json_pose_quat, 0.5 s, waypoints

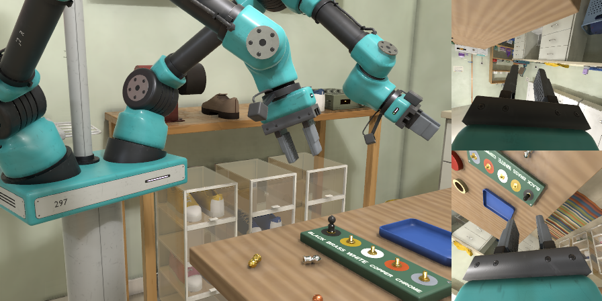R 689 36 163, 37 14 -92, -86 -33 -40, 34. L 760 455 157, 81 24 -54, -26 97 4, 31. Camera 1116 -614 335, -67 71 -22, 72 69 0
{"right": {"position": [0.689, 0.036, 0.163], "rotation": [0.166, -0.806, 0.556, -0.115], "gripper": 0.034}, "left": {"position": [0.760, 0.455, 0.157], "rotation": [0.473, -0.103, 0.871, 0.079], "gripper": 0.031}}

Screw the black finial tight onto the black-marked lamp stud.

{"done": true}
